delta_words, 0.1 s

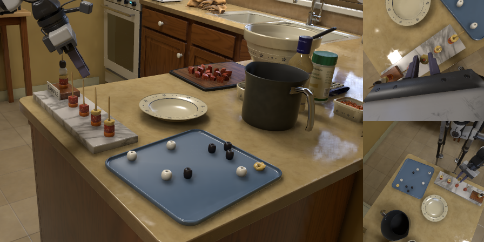R -220 320 980, 46 88 12, 26 0 -97, 24. Camera 466, 3 41 91, 100 -7 0

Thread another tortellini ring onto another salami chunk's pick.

R left 21 up 1 away 6 tipaway 0 close 2
